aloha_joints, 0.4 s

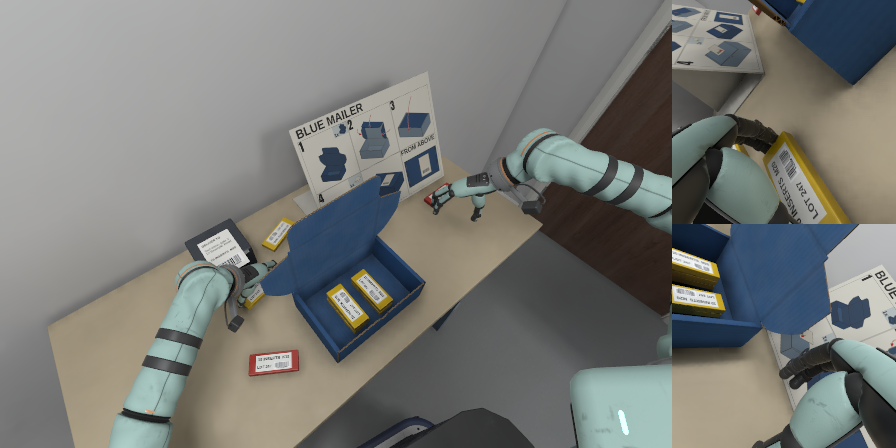R joints 65 83 -41 109 120 -74 16, 502 -255 152, 0 0 -100, 68 73 0, 68, tips 13 -1 105, 18 79 106, 3 79 105. L joints 61 53 -44 85 104 -71 -15, 595 186 14, 14 6 -99, -39 92 0, 81, tips 13 16 101, 18 -93 102, 4 -92 104. Torso joints 219. Base. Camera 225 163 695, 54 -26 -80, -44 -90 -1
[1.068, 0.928, -0.769, 1.484, 1.809, -1.240, -0.268, 1.00, 0.013, 0.016, 0.101, 0.018, -0.093, 0.102, 0.004, -0.092, 0.104, 1.127, 1.449, -0.708, 1.911, 2.096, -1.293, 0.273, 0.84, 0.013, -0.001, 0.105, 0.018, 0.079, 0.106, 0.003, 0.079, 0.105, 0.219, 0.000, 0.000, 0.000]

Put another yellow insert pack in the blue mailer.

[1.074, 1.132, -0.699, 1.631, 1.961, -1.322, -0.192, 1.00, 0.012, 0.003, 0.104, 0.018, -0.085, 0.104, 0.004, -0.082, 0.106, 1.126, 1.451, -0.707, 1.914, 2.095, -1.292, 0.275, 0.84, 0.013, -0.001, 0.105, 0.018, 0.079, 0.105, 0.003, 0.080, 0.105, 0.219, 0.000, 0.000, 0.000]
